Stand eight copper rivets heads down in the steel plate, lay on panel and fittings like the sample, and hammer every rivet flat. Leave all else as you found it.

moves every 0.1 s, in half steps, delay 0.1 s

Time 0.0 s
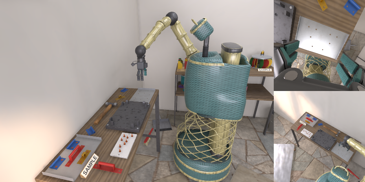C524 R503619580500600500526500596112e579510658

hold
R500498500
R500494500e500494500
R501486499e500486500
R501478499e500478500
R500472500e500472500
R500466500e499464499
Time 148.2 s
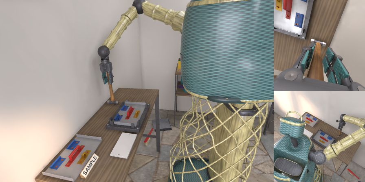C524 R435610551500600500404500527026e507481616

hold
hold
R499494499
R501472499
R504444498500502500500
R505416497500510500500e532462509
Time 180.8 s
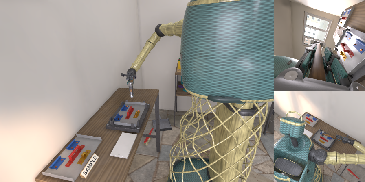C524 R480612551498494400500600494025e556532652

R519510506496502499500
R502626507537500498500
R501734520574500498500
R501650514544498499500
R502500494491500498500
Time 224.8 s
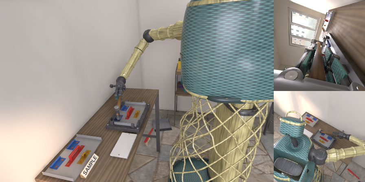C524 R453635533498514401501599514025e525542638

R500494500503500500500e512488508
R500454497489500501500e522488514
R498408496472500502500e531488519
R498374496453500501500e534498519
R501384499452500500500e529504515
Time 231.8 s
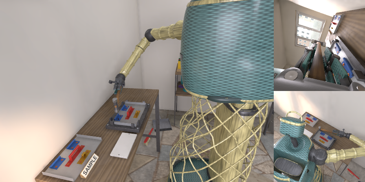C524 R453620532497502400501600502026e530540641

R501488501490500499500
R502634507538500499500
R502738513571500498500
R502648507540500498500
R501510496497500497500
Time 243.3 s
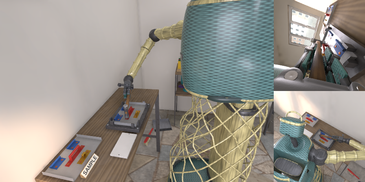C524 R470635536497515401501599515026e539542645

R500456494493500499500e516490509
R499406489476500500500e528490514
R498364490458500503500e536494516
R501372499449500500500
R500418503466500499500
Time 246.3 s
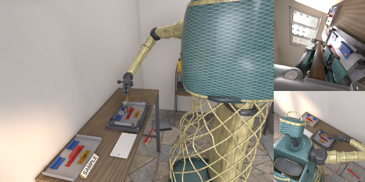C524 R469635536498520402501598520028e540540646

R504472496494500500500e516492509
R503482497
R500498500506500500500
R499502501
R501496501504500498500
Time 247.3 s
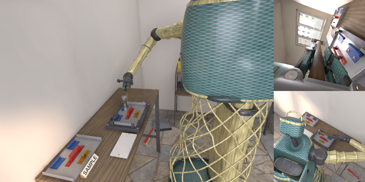C524 R470619535498500400501600500026e544541647

R500488500492500501500
R500632503540500498500e478508491
R502736507574500498500e446516476
R502652504e461518481
R501514496496500499500e497510497
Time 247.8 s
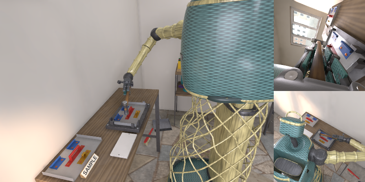C524 R470635537497520402501598520028e541541646

R502472491493502499500e509494505
R504482496500500500500e506488505
Re504490504
hold
R501492499497500500500
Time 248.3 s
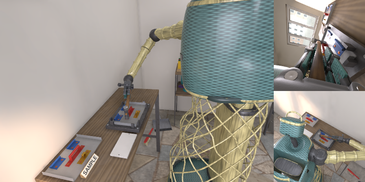C524 R470636536497517402501598517025e540542645

R501448493482500500500
R504398490465500501500
R524380497455500503500
R552400508462500501500
R565430514473500500500
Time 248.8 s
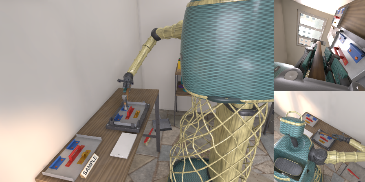C524 R472619535497500400501600500025e546541648

R566458513482500500500
R543478506486500501500
R514506502494500500500
R500626503537498498500e477514493
R501736508575498497500e442520481
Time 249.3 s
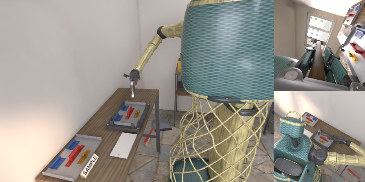C524 R484610538497490401500600490025e558538652

R502660507e455518484
R501510496494500500500e494508498
R501432490479502500500e525488511
R502394489470502500500e533484514
R498374493462500501500e538486515
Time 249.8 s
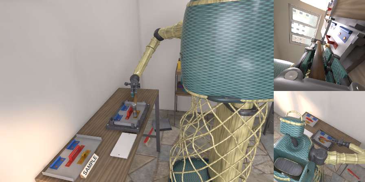C524 R484633539498513401501599513026e552541650

R499372499456500501500
R499410501467500501500
R500472503486500501500
R502610504533500499500
R502734510572500497500
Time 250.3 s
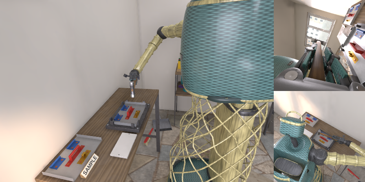C524 R484610538497490401500600490025e559539652

R501676508552500498500e451516483
R501522496497498500500e493516496
R505440491487500499500
R503396487477500501500
R498374493466500502500
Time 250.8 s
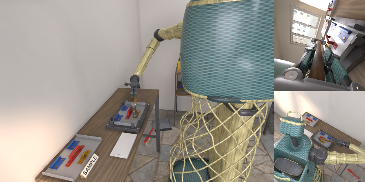C524 R484634539498512401501599512026e552543650

R499368499456500501500
R500404503465500501500
R500462503484500500500
R500602503531500498500
R501734508574500498500e442518481
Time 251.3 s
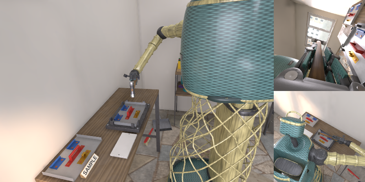C524 R484609538498490401501599490026e559538652

R502682507552500498500e451520483
R501524496497500500500e493516496
R505440491487500499500e529488512
R505396488477500501500
R499374492466500502500
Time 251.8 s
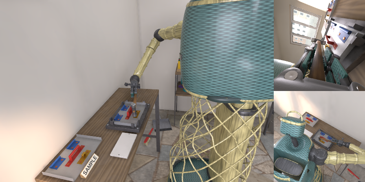C524 R484634539497512401502599512026e552543650

R497370497459500501500
R499406504466500502500
R499462504483500501500
R502600504528500498500
R502734507572500497500e442520481
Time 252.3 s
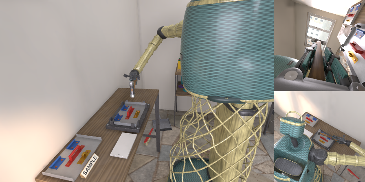C524 R484609538498490401500599490025e559539652

R502684507554500500500e451518483
R501528496500498500500e490510496
R504480496501500499500e519490509
R505480494
hold
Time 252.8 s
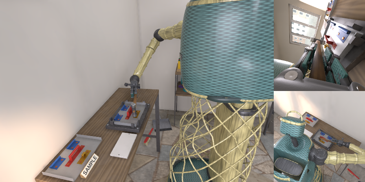C524 R484636539498513401501599513026e551543649

hold
R507456495490500499500
R512408492475500502500
R509366492455500503500
R507372498449500500500
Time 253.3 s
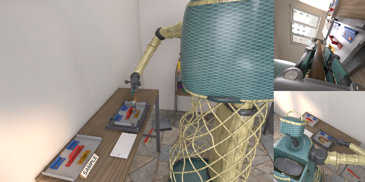C524 R485627538497511401501599510026e556540651

R499416501465500501500
R499488501492500501500
R502626504538500499500
R503734508574500498500e444520482
Re455522484
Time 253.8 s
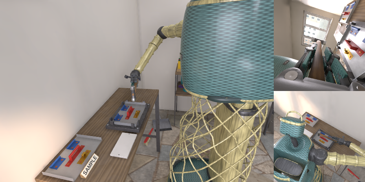C524 R486620538497504400501600504026e558539652

R501510496493498499500
R502430491479500500500
R502394491472500502500
R500372494462500501500
R499372499456500501500
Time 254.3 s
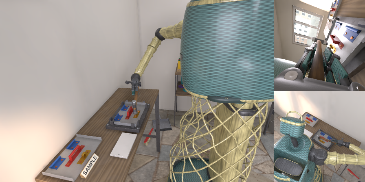C524 R486627538498508400501600508026e555541651

R499406501465500501500
R500472503486500501500
R502610504533500499500e483510495
R502734510572500497500e448522483
R502674507548500497500e452520485
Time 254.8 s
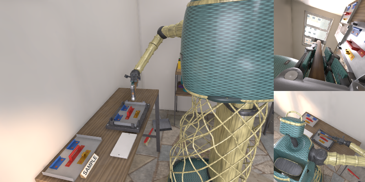C524 R486618538498502400500600502026e558539652

R501522496496500499500e488514495
R502436491476500500500e522496509
R502396489469500502500e533486514
R501374493462500501500e536484513
R499370499455500500500e532486512
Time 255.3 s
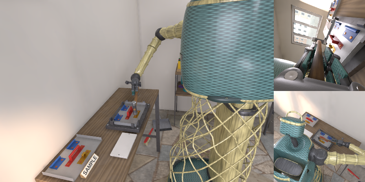C524 R486628538498509400501600509026e556541651

R499406501462500501500e522494509
R500464503480500501500
R502602504530500500500
R502734510574500498500
R502680507552500498500
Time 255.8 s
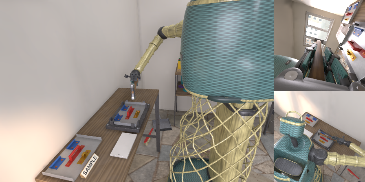C524 R486618538498500400500600500026e559539652

R500522494497498500500e490512496
R504440493487500499500e529488512
R504396490477500501500e536476516
R499372492465500501500e539478516
R497370497457500500500e532484512
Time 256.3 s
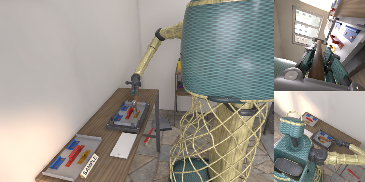C524 R486628538498508400500600508026e556541651

R499404501465500501500e520492507
R500466503e507500504
R502602504528500498500e480506496
R501736508572498497500e441518482
R502680507552500498500e452518485
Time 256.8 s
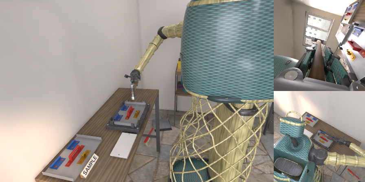C524 R486618538497500400501600500026e559539652

R501526496497500500500e490512496
R504478496501500499500e520486510
R502478494
R501496499508500499500
hold
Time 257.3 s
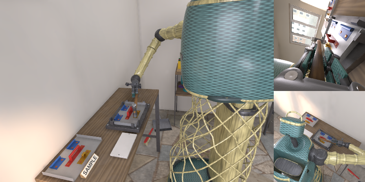C524 R486635538498514401501599514026e553543650

R500498503506500500500
R503464500493500502500
R507416498476500500500
R506372500455500503500
R504366504445502502500
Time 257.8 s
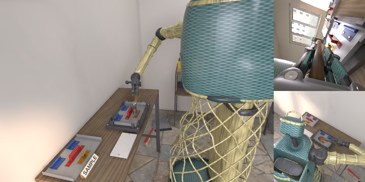C524 R486628538498511401501599511026e557540651

R499404504462502501500
R499462501
R500596500528498498500
R502728504571498498500e445520484
R503688505555500498500e452522485
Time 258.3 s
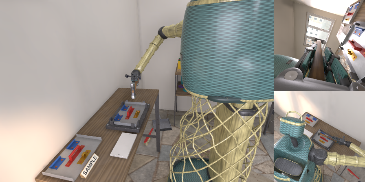C524 R487617539497498400500600498026e559539652

R503534497500500500500e490512496
R504448493487502499500e528490511
R502398489479500500500e535476515
R501374493466500499500e539476516
R497362500456500501500e536482513
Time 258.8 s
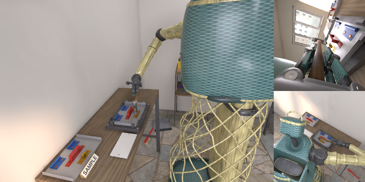C524 R487629538497508400501600508026e557542651

R499398504462500501500
R499452504477500501500
R501582501521500500500
R502722504569498497500
R502700504561498498500e448522483
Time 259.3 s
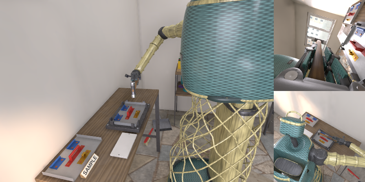C524 R487616539497496400500600496026e560540652

R500552497507500501500
R504456496487502499500
R504400493476502500500
R501372493463500502500
R499362499455500503500
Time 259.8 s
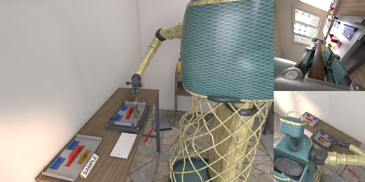C524 R487629538497508400501600508026e556542651

R497394503462500501500
R499446504
R503566503518500500500
R503710503564500498500e455518487
R502710504561500498500e448526483
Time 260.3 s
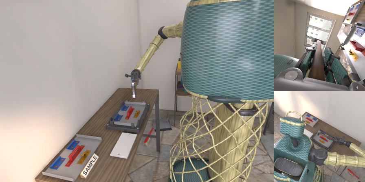C524 R487614539498495400500600495026e561539653

R501572499513498498500e475516492
R504462493487500499500e512494505
R502404486476500500500e531480514
R499376489465500501500e536486513
R499364499455500500500
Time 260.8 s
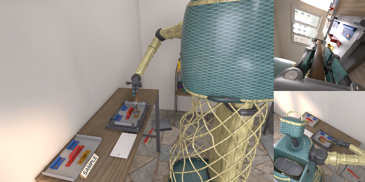C524 R487630539498509400501600509026e556542651

R499390504459500501500
R499440504475500502500
R501552501513500501500
R503696503561500498500
R502716504566500497500e444520482
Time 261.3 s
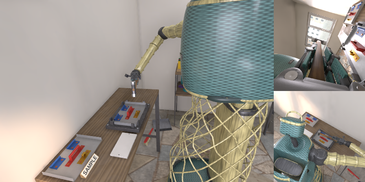C524 R487614539498494400500600494026e561540653

R500584500517500499500e475518492
R504494496496502499500e510502504
R504472493e513486506
R503488497e513488506
hold
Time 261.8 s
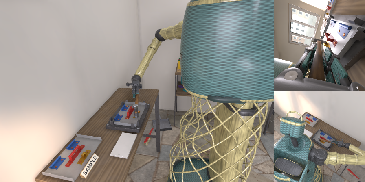C524 R487636539497516401501599516026e554543650

hold
R500500500497500500500
hold
hold
R500470497
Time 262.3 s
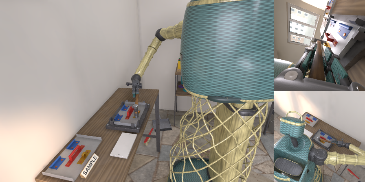C524 R487636539498517401500599517025e555543651

R499442499500500500500
R495414503503500500500
R490402505503500500500
R482404508508500499500
R475408513515498498500
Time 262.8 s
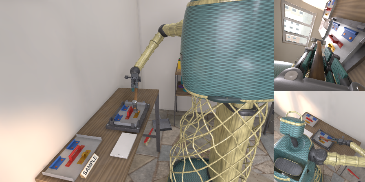C524 R486621540497527404501596527025e564533654

R463412521523498499500e529468507
R453420526527498500500e510474504
R443426525528494498500e484472497
R436432518528488498500e447466488
R430440510526480501500
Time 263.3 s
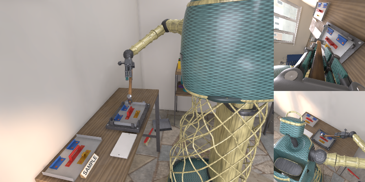C524 R475600546501557418500582557026e568523655

R431450500521474503500
R437456495521472503500e403454465
R443458492524470506500e407454460
R452460487523470507500e414458459
R459464483522470509500e422460458
